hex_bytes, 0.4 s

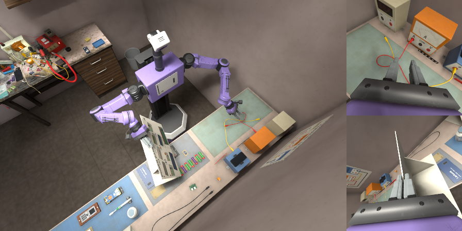R -185 973 273, 55 58 -60, -82 50 -27, 7. L 459 1217 570, 68 66 -32, -41 -1 -91, 30. Base. Camera 1363, -5 90 43, 100 5 0

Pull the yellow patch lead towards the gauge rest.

800800800800800800FF459679A7BA9BF785664ACF800800800
